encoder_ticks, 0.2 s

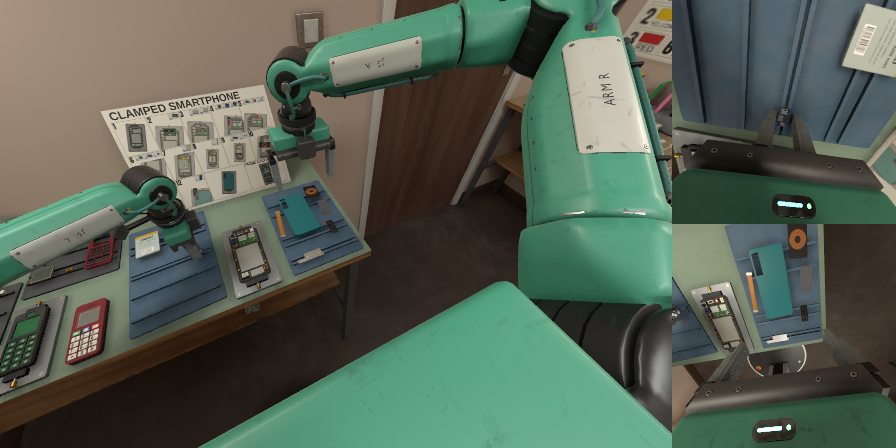R joints 121 36 -117 104 -69 77 -119, 566 -172 197, 0 -1 -100, -1 -100 1, 110. L joints 81 31 -91 91 -98 85 -26, 623 125 26, 0 0 -100, 100 6 0, 24. Torso joints 583. Base. Camera 127 -35 552, 60 -29 -75, -44 -90 0
3419,2460,713,3236,1266,2928,691,110,2975,2398,1016,3083,937,3013,1753,24,583,0,0,2048

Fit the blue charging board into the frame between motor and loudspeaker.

3419,2460,713,3236,1266,2928,691,110,2975,2397,1016,3082,938,3014,1754,12,583,0,0,2048
